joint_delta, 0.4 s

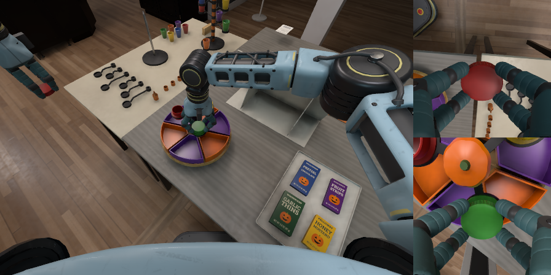R joints 93 8 -104 78 96 -75 153, 482 29 183, 1 3 -100, 11 -99 -2, 26, tips 20 -21 131, 19 22 130, -19 23 130, -19 -23 131. L joints 85 65 -66 78 83 -109 -114, 499 449 333, -1 1 -100, 58 82 0, 26, tips 19 21 130, 19 -21 130, -19 -21 130, -19 20 130. Torso joints 742. Base. Head 0 57. Camera 124 2 659, 54 0 -84, 0 -100 0

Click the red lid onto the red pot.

R500500500500500500500525t499487500i500511501m500512501r500490500 L500500500500500500500485t499481492i507531485m507530485r507470485 B500500500 E500500
